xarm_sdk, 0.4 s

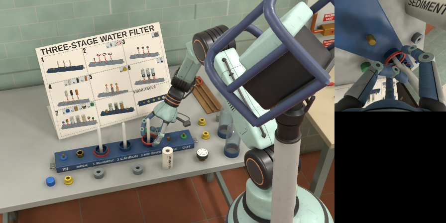R 422 -253 50, 32 48 -82, 46 68 57, 54, tips 0 28 102, 35 17 149, -34 17 149. Base. Camera -3 930 1266, 22 -72 -65, -95 -30 1
arm.set_servo_cartesian([422.2, -253.5, 50.2, 145.1, -0.2, 145.8])
arm.set_gripper_position(323)
arm.move_thumb(0.0, 28.5, 102.2)
arm.move_index(35.0, 17.2, 148.9)
arm.move_middle(-33.6, 16.6, 149.0)
base.move(0.0, 0.0, 0.0)

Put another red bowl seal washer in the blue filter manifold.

arm.set_servo_cartesian([423.5, -252.4, 37.0, 145.1, -0.3, 145.8])
arm.set_gripper_position(234)
arm.move_thumb(0.0, 28.3, 101.4)
arm.move_index(25.7, 15.5, 147.6)
arm.move_middle(-24.2, 15.0, 147.5)
base.move(0.0, 0.1, 0.0)
